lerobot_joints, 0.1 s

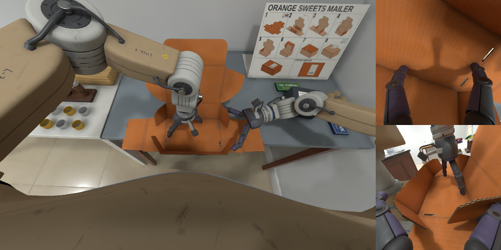R joints 55 47 -85 86 -35 50 134, 315 -115 877, -23 94 -23, 95 17 -26, 126, tips 0 -101 126, 0 113 118. L joints 93 -11 -114 87 -68 0 127, 332 22 815, 5 3 -100, -48 88 0, 126, tips 0 75 146, 0 -74 147. Torso joints 489. Base. Head 3 63. Camera 83 0 1338, 45 2 -89, 4 -100 0
{"right_j1.pos": 55.4, "right_j2.pos": 47.5, "right_j3.pos": -85.3, "right_j4.pos": 86.4, "right_j5.pos": -35.5, "right_j6.pos": 50.1, "right_j7.pos": 133.6, "right_grip.pos": 100, "right_thumb_x.pos": 0.0, "right_thumb_y.pos": -101.4, "right_thumb_z.pos": 126.4, "right_index_x.pos": 0.0, "right_index_y.pos": 112.8, "right_index_z.pos": 117.9, "left_j1.pos": 93.2, "left_j2.pos": -10.7, "left_j3.pos": -113.8, "left_j4.pos": 87.1, "left_j5.pos": -67.8, "left_j6.pos": 0.1, "left_j7.pos": 126.6, "left_grip.pos": 100, "left_thumb_x.pos": 0.0, "left_thumb_y.pos": 75.5, "left_thumb_z.pos": 145.8, "left_index_x.pos": 0.0, "left_index_y.pos": -74.3, "left_index_z.pos": 146.5, "t1.pos": 489.5, "forward.pos": 0.0, "left.pos": 0.0, "turn_left.pos": 0.0, "pan.pos": 2.5, "tilt.pos": 63.2}

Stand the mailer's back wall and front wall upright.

{"right_j1.pos": 58.0, "right_j2.pos": 45.8, "right_j3.pos": -90.7, "right_j4.pos": 83.2, "right_j5.pos": -35.2, "right_j6.pos": 53.0, "right_j7.pos": 120.7, "right_grip.pos": 100, "right_thumb_x.pos": 0.0, "right_thumb_y.pos": -101.4, "right_thumb_z.pos": 126.5, "right_index_x.pos": 0.0, "right_index_y.pos": 103.8, "right_index_z.pos": 123.9, "left_j1.pos": 92.2, "left_j2.pos": -11.1, "left_j3.pos": -114.6, "left_j4.pos": 86.0, "left_j5.pos": -67.2, "left_j6.pos": -0.2, "left_j7.pos": 126.1, "left_grip.pos": 94, "left_thumb_x.pos": 0.0, "left_thumb_y.pos": 62.5, "left_thumb_z.pos": 150.4, "left_index_x.pos": 0.0, "left_index_y.pos": -60.7, "left_index_z.pos": 150.5, "t1.pos": 489.0, "forward.pos": 0.0, "left.pos": 0.1, "turn_left.pos": 0.0, "pan.pos": 2.5, "tilt.pos": 63.2}
